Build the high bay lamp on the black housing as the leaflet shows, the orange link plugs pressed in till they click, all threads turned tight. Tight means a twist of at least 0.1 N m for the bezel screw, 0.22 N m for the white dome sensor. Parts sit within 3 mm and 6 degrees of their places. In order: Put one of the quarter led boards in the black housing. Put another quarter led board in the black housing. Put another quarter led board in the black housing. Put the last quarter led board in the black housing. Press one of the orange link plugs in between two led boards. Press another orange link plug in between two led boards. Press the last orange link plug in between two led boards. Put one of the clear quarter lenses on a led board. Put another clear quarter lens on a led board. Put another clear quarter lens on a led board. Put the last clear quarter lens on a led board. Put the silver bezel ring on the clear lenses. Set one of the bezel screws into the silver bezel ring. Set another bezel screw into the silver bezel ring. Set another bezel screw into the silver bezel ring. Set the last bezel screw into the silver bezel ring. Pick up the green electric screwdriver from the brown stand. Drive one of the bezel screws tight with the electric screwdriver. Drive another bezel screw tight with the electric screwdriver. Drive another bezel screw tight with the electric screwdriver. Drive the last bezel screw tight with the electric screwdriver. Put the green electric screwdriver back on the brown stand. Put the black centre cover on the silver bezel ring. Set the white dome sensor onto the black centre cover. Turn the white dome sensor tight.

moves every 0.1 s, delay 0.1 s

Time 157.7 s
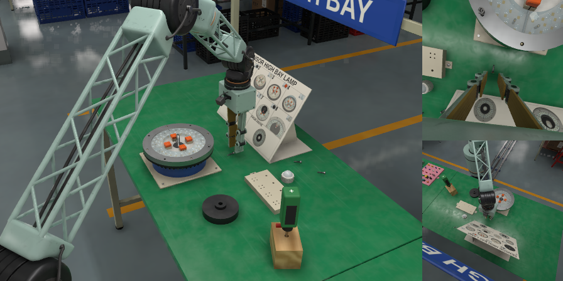C533 R519717581500600501452500588033e471567495

hold
hold
hold
R501505499500502500484
R501510499499503500500
R501512500
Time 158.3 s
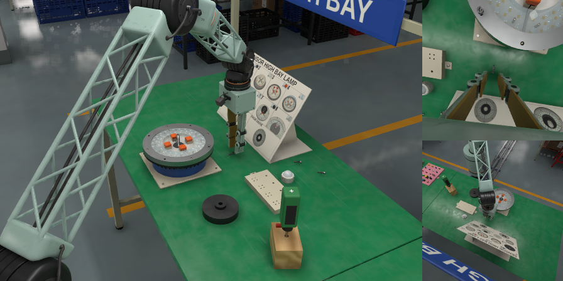C533 R519719580501600500454500589033e471567495

R500510501500501500500
R500505500
hold
hold
R500500500500500500482
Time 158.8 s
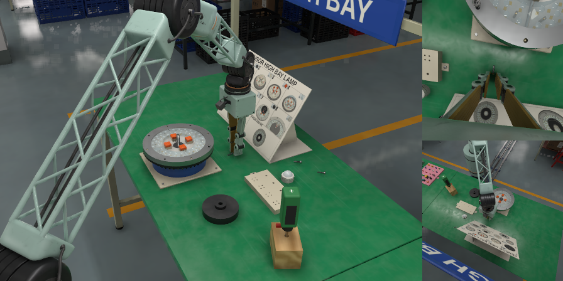C533 R519722581500600500455500589017e471570496

hold
hold
hold
hold
hold
R500488500
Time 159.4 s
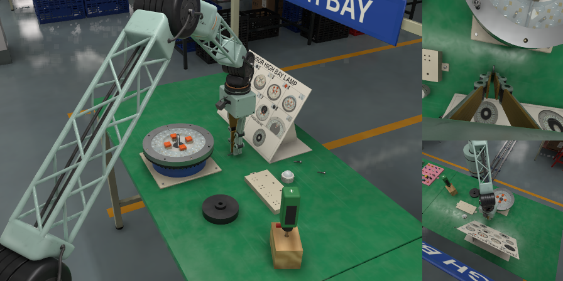C533 R519722581500600500455500589009e471570496

R500473500
R497456499499501500500
R492448499497502499500
R479449499493505495500
R468457498489508491500
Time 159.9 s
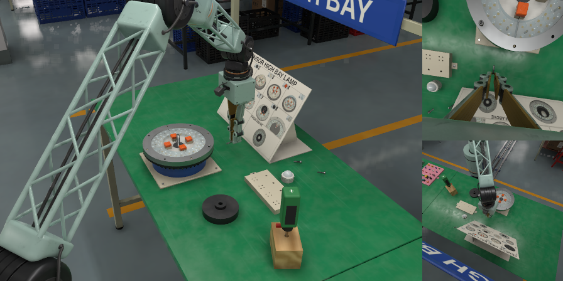C533 R518706580501600500457501590009e467561492

R460471498486510486500
R457483498486511483500
R454491498487511481500
R454494497489510479500
R454495498491509476500
